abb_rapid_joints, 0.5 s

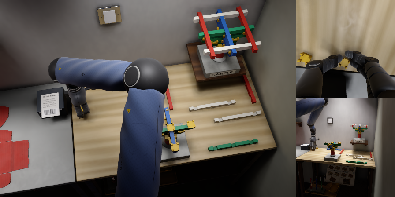R joints 115 -7 -125 92 -52 25 -23, 700 206 26, -3 -2 -100, -85 -53 4, 13, tips 0 -20 176, 15 7 176, -15 24 178. Torso joints 575. Base. Camera 169 -286 1343, 44 15 -88, 30 -95 -1
MoveAbsJ [114.7,-6.7,-125.4,92.4,-52.0,24.9,-23.0], vmax, fine, tool0;
g_MoveTo 13.1;
Set_thumb [0.0,-20.3,176.1];
Set_index [15.2,6.6,176.4];
Set_middle [-15.2,24.1,178.2];
Set_torso [574.5];
Set_base [0.0,0.0,0.0];

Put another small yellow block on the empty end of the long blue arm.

MoveAbsJ [118.1,-3.7,-125.4,95.6,-51.7,26.3,-24.7], vmax, fine, tool0;
g_MoveTo 0.0;
Set_thumb [0.0,-16.8,175.0];
Set_index [15.2,6.2,176.3];
Set_middle [-15.2,19.3,177.1];
Set_torso [575.4];
